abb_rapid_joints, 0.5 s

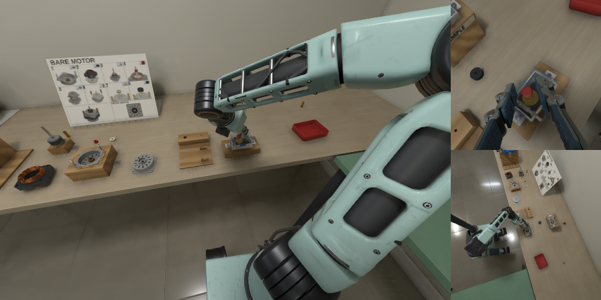R joints -115 -28 -78 128 -75 69 -71, 479 12 107, 53 -38 -76, -58 -81 0, 34. Torso joints 144. Base. Camera 0 125 502, 69 -9 -72, -12 -99 0
MoveAbsJ [-115.0,-27.6,-78.4,128.4,-75.4,68.8,-70.7], vmax, fine, tool0;
g_MoveTo 33.5;
Set_torso [144.3];
Set_base [0.0,0.0,0.0];

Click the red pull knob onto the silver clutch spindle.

MoveAbsJ [-110.3,-28.6,-69.7,125.0,-71.5,74.0,-75.4], vmax, fine, tool0;
g_MoveTo 73.8;
Set_base [0.1,0.1,0.0];
